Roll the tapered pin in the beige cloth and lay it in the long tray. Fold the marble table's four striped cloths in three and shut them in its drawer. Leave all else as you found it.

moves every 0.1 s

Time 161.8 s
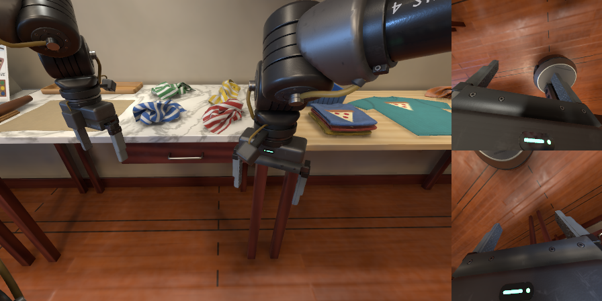C533 R520576328500600500408500540110e557488273 L425570355500600500592500460110e389493304 E524533

hold
E510499
E536498
E569497
E596495
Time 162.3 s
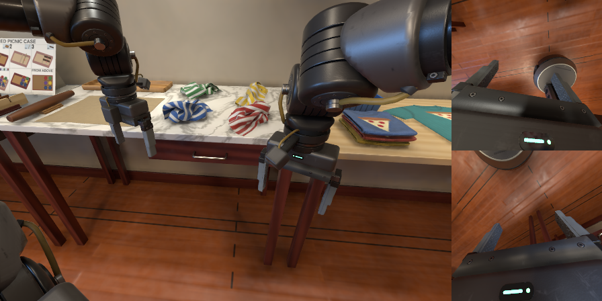C532 R537576323500600500416500555110e563488262 L448570366500600500583500445110e404493322 E534533

E607495
E597495
E568496
hold
hold
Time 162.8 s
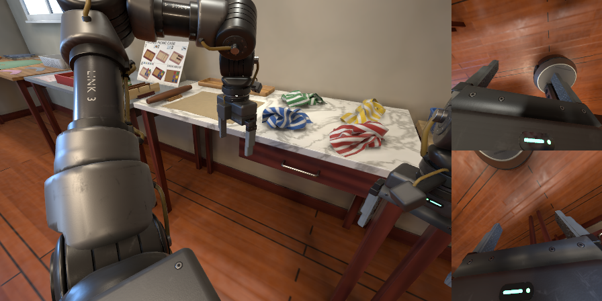C531 R571576301500600500445500583110e572489234 L507571375500600500555500417110e448493352 E557531

hold
hold
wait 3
R500498500 L500498500
R500495500e500495500 L500495500e500495500
R500490500e500490500 L500490500e500490500
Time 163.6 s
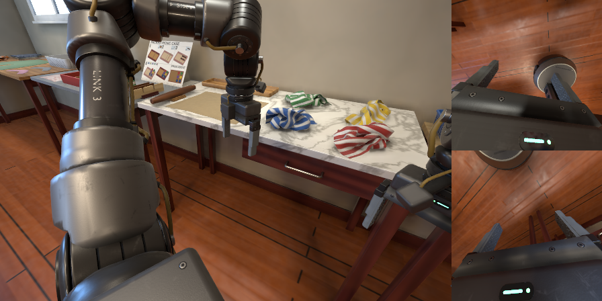C531 R572576300500600500446500584110e571488233 L508570375500600500554500416110e450493353 E557531

R500486499e501485500 L500485499e500485501
R500481499e501481500 L500481499e500481500
R500477500e500478500 L500477500e500478499
R500473500e498476499 L500473500e500476498
R500474499e498477499 L500473500e500476498
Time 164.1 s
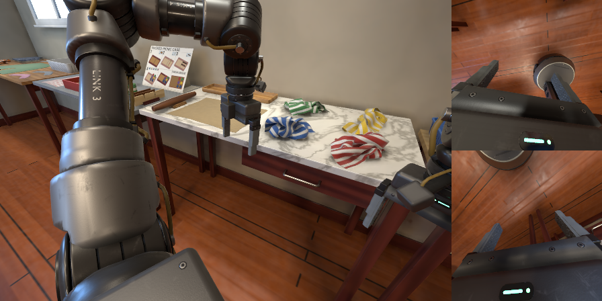C531 R572575300500600500446500584110e571487233 L508570375500600500554500416110e450492352 E557531

R500477499e499478499 L500476500e500478499
R500479500e500479500 L500479500e500479500
R500479500e500479500 L500480500e500479500
R500480500e500479501 L500480500e500479500
R500479500e500479500 L500479499e500479500
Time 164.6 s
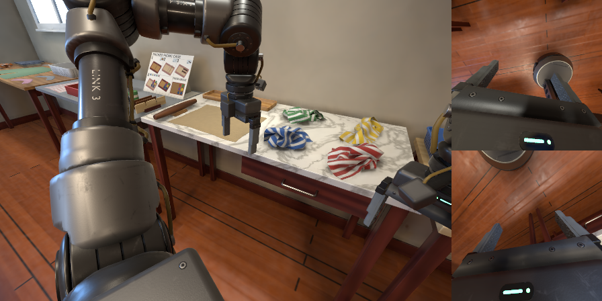C531 R572574300500600500446500584110e571488233 L508569375500600500554500416110e450492352 E557531

R500480500e500480500 L500479499e500480501
R500479500e500479500 L500478500e500479500
R500479500e500479500 L500479500e500479500
R500479500e501479500 L500480500e500479500
R500479499e500479500 L500479500e500479500
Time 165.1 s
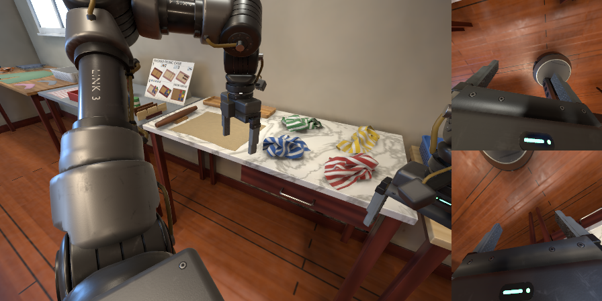C531 R572575300500600500446500584110e571488233 L508569375500600500554500416110e450492352 E557531

R500480499e500479500 L500479500e500479500
R500479500e500479500 L500479499e500479500
R500478500e500479500 L500478499e500479500
R500478500e500479500 L500478500e500479500
R500479500e500479500 L500479500e500479500
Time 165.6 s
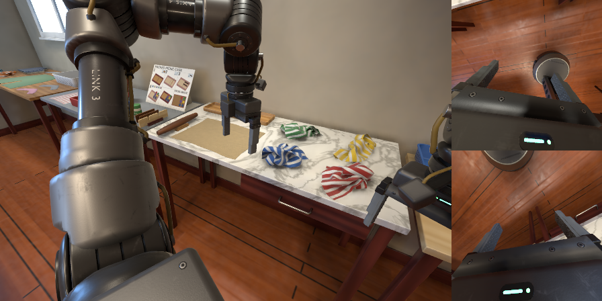C531 R572574300500600500446500584110e571488233 L508569375500600500554500416110e450492352 E557531

R500480500e500479500 L501480500e500479500
R500479499e500479500 L501479500e500479500
R500479499e500479500 L500479500e500479500
R500479500e500479500 L500479499e500479500
R500479500e500479500 L500479499e500479500
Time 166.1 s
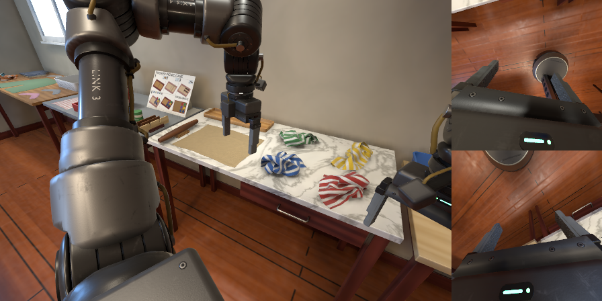C531 R572575300500600500446500584110e571488233 L508569375500600500554500416110e450492352 E557531

R500480500e501480500 L500480500e500480501
R500483500e502481501 L500483500e499481502
R500487500e503483502 L500487500e499484503
R500492499e502489501 L500492500e499490502
L500496500
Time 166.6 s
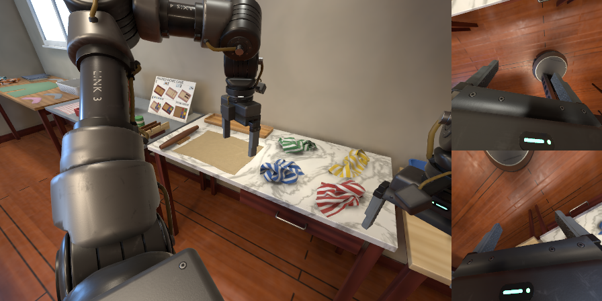C531 R572577300500600500446500584110e572489234 L508571375500600500554500416110e450493353 E557531

hold
hold
hold
hold
R500499500 E498502
E482514
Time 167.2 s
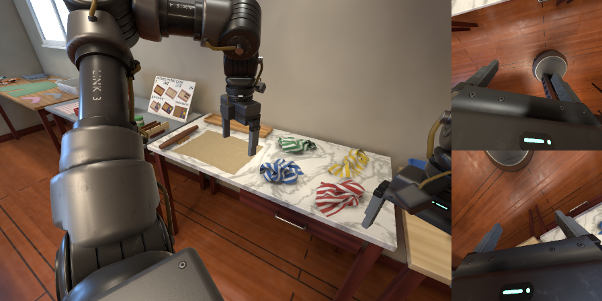C531 R572576300500600500445500584110e572489234 L508571375500600500554500416110e449493353 E557531

E452535
E421558
E401572
E400573
E420558
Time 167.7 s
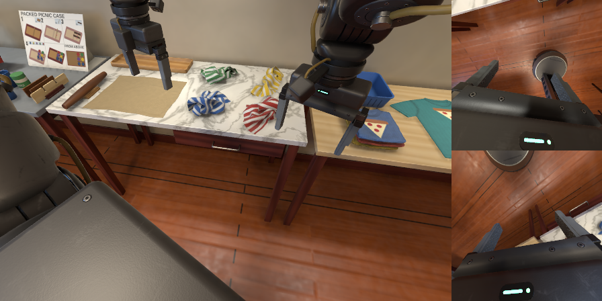C549 R535570327500600500415500553110e563482267 L446564368500600500585500447110e402487324 E533550

hold
hold
hold
hold
hold
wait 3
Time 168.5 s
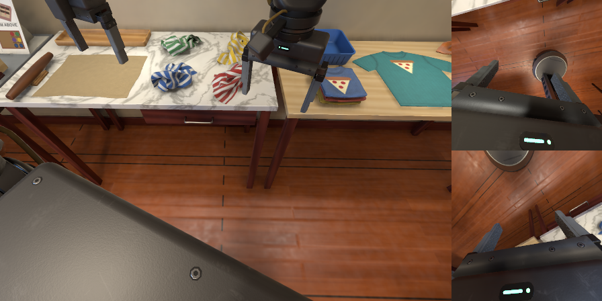C554 R524568332500600500410500543110e558481275 L430563362500600500590500457110e392485313 E526554

Re506505506
Re511510511
Re511513512
Re509514512
Re509514512
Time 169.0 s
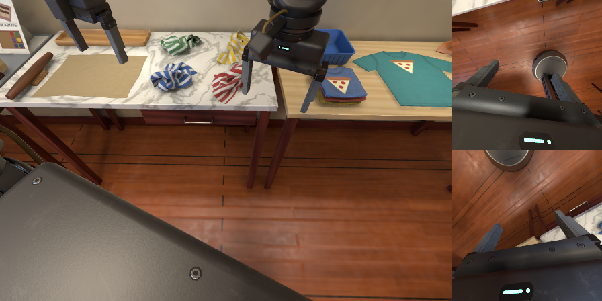C554 R524568332500600500410500543110e563486280 L430563362500600500590500457110e392485313 E526554

hold
hold
hold
hold
B500500503
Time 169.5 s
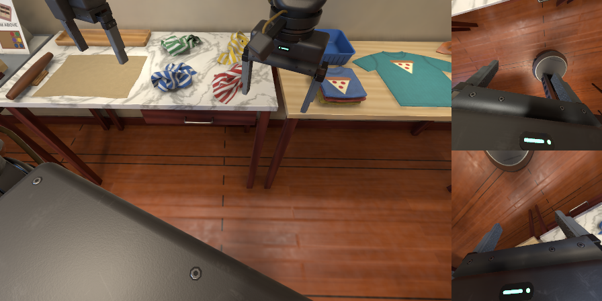C554 R524568332500600500410500543110e564488282 L430563362500600500590500457110e392485313 E526554

B500500510
B500500519
B500500526
L498500499 B500500533
R499499500 B500500541
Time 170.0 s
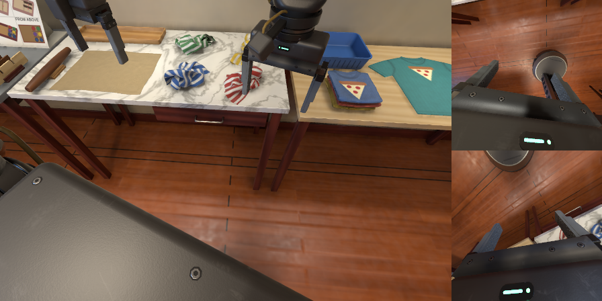C554 R524568332500600500410500543110e564488282 L430563362500600500590500457110e392485313 E526554

L499500499 B500500548
R499500500 B500500554
B500500559
B500500565
L499499499 B500500570
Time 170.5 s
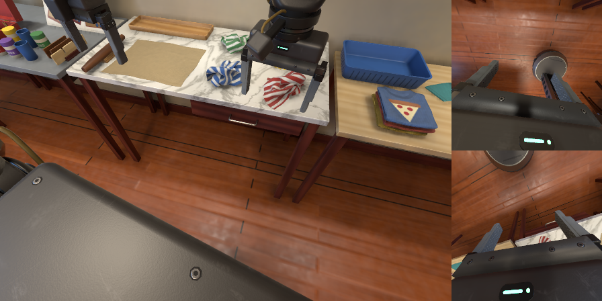C554 R523568332500600500410500543110e564488282 L430563362500600500590500457110e391485313 E526554

B500500575
B500500578
B500500581
B500500584
B500500584
